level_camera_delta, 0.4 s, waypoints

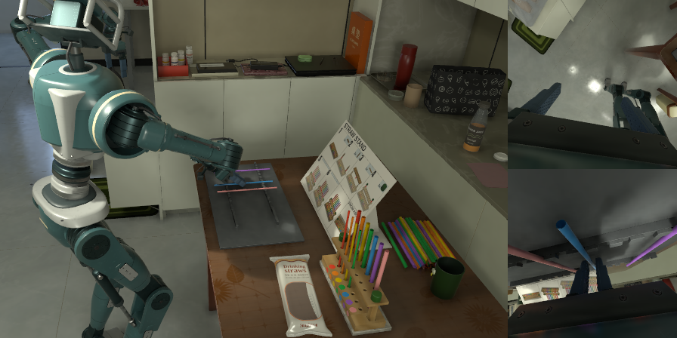R -3 978 1509, 74 66 15, -19 0 98, 14. L -518 670 1821, 0 100 0, 66 0 -75, 110. Base. Camera 1766, 2 52 85, 100 -4 0

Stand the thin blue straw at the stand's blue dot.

R500500500500500500486 B500500500
